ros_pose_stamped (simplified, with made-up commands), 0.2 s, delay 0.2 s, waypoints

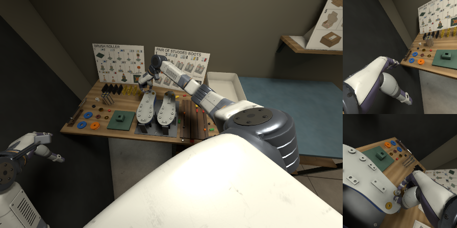R 660 -287 131, -1 0 -100, 58 82 -1, 10, tips 15 29 124, 15 65 126, 7 42 73, -10 40 66, -22 40 59. L 496 197 253, 18 -9 -98, -98 -8 -18, 96, tips 15 12 123, 21 -106 124, 4 -106 125, -13 -107 122, -28 -104 102. Base. Head -40 54. Camera 106 -47 671, 45 -37 -81, -64 -77 0
right_pose: {position: {x: 0.6599, y: -0.2867, z: 0.1312}, orientation: {x: -0.304, y: -0.953, z: 0.003, w: 0.002}}
right_gripper: {position: 0.0100}
right_thumb: {thumb_x: 0.0149, thumb_y: 0.0286, thumb_z: 0.1240}
right_index: {index_x: 0.0154, index_y: 0.0650, index_z: 0.1256}
right_middle: {middle_x: 0.0066, middle_y: 0.0422, middle_z: 0.0725}
right_ring: {ring_x: -0.0098, ring_y: 0.0397, ring_z: 0.0656}
right_little: {little_x: -0.0219, little_y: 0.0401, little_z: 0.0586}
left_pose: {position: {x: 0.4963, y: 0.1970, z: 0.2532}, orientation: {x: -0.730, y: 0.676, z: -0.099, w: 0.029}}
left_gripper: {position: 0.0960}
left_thumb: {thumb_x: 0.0151, thumb_y: 0.0120, thumb_z: 0.1231}
left_index: {index_x: 0.0211, index_y: -0.1057, index_z: 0.1242}
left_middle: {middle_x: 0.0040, middle_y: -0.1062, middle_z: 0.1253}
left_ring: {ring_x: -0.0125, ring_y: -0.1069, ring_z: 0.1215}
left_little: {little_x: -0.0281, little_y: -0.1044, little_z: 0.1022}
base: {forward: 0.0000, left: 0.0000, turn_left: 0.000}
head: {pan: -0.690, tilt: 0.948}

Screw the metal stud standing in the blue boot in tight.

right_pose: {position: {x: 0.6605, y: -0.2855, z: 0.1322}, orientation: {x: -0.067, y: -0.998, z: -0.001, w: 0.000}}
right_gripper: {position: 0.0104}
right_thumb: {thumb_x: 0.0157, thumb_y: 0.0284, thumb_z: 0.1241}
right_index: {index_x: 0.0153, index_y: 0.0640, index_z: 0.1255}
right_middle: {middle_x: 0.0066, middle_y: 0.0434, middle_z: 0.0737}
right_ring: {ring_x: -0.0098, ring_y: 0.0395, ring_z: 0.0657}
right_little: {little_x: -0.0209, little_y: 0.0391, little_z: 0.0595}
left_pose: {position: {x: 0.4961, y: 0.1976, z: 0.2533}, orientation: {x: -0.729, y: 0.677, z: -0.096, w: 0.026}}
head: {pan: -0.677, tilt: 0.948}
